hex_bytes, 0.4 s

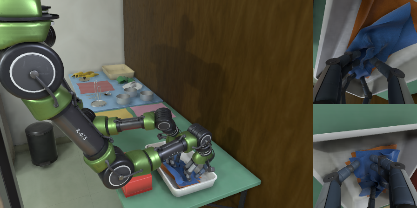R 178 696 824, -26 96 8, -89 -21 -40, 23, tips 0 -21 145, 12 19 147, -12 19 146. L 104 683 903, 9 98 -19, 60 10 79, 19, tips 0 19 146, 12 -18 147, -12 -18 147. Base. Camera 1523, 1 40 92, 100 -3 0

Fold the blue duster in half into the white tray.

800800800800800800CEA8008008008008008008008008007E47CD72C81082B815D8D800800800800800800800800800800800800
